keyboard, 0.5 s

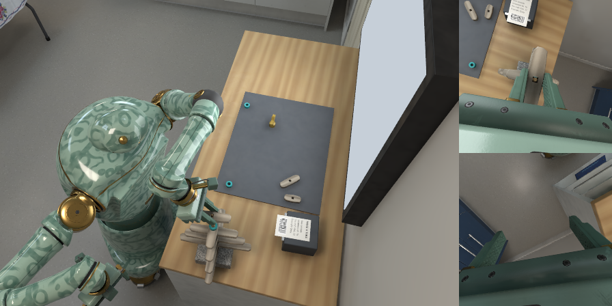R -360 1118 242, 0 100 0, 57 0 82, 110. L -59 948 414, 49 87 -7, -17 1 -99, 26. Base. Camera 1239, -1 84 55, 100 1 0

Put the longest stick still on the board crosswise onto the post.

L> a1 f56 w1 x26
